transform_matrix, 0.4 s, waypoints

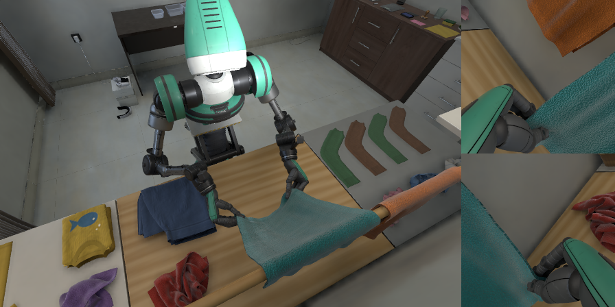R 604 -126 1028, 57 77 -29, 68 -64 -35, 0, tips 16 40 125, 22 51 126, 7 49 127, -13 47 122, -28 49 110. L 601 74 1028, 58 -76 -28, -67 -65 36, 0, tips 16 -39 125, 22 -50 126, 5 -49 126, -13 -46 122, -28 -48 109. Base. Camera 831 -265 1738, -55 25 -80, 40 92 1
right matrix: 0.457 0.684 0.569 0.604 -0.001 -0.640 0.769 -0.126 0.890 -0.352 -0.291 1.028; gripper: 0.000; thumb: 0.016 0.040 0.125; index: 0.022 0.051 0.126; middle: 0.007 0.049 0.127; ring: -0.013 0.047 0.122; little: -0.028 0.049 0.110
left matrix: 0.456 -0.672 0.583 0.601 0.017 -0.649 -0.761 0.074 0.890 0.357 -0.284 1.028; gripper: 0.000; thumb: 0.016 -0.039 0.125; index: 0.022 -0.050 0.126; middle: 0.005 -0.049 0.126; ring: -0.013 -0.046 0.122; little: -0.028 -0.048 0.109
base: 0.000 0.000 0.000

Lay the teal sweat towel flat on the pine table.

right matrix: 0.828 0.432 0.356 0.469 0.000 -0.635 0.772 -0.104 0.560 -0.640 -0.526 0.955; thumb: 0.020 0.078 0.105; index: 0.019 0.030 0.116; middle: 0.005 0.037 0.120; ring: -0.013 0.048 0.122
left matrix: 0.826 -0.424 0.371 0.468 0.015 -0.641 -0.767 0.097 0.563 0.640 -0.523 0.955; thumb: 0.020 -0.074 0.105; index: 0.018 -0.028 0.115; middle: 0.005 -0.037 0.120
